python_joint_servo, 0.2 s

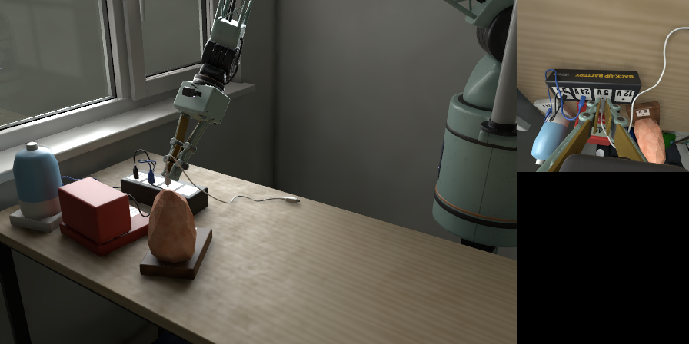R joints -25 54 109 93 31 30, 709 509 99, 4 59 -81, -100 7 0, 12. Torso joints 212. Base. Camera -178 1412 643, 51 -76 -40, -83 -56 1
arm.servo_j([-0.434, 0.940, 1.900, 1.631, 0.548, 0.528])
arm.gripper.move(0.012)
torso.move(0.212)
base.move(0.000, 0.000, 0.000)

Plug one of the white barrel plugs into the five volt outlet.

arm.servo_j([-0.436, 0.954, 1.898, 1.653, 0.546, 0.504])
arm.gripper.move(0.006)
